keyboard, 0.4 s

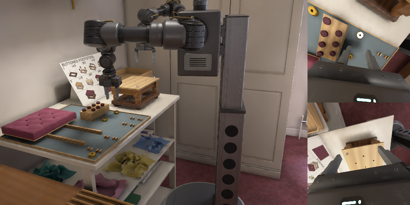R -67 341 1802, -2 100 -3, 91 1 -42, 110. L -236 455 1407, 2 99 13, 97 1 -23, 45. Base. Camera 575, -1 33 94, 100 3 0

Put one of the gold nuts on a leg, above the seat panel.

R> a7 r17 w5 i1 l1 L> a31 f42 s52 q6 l1
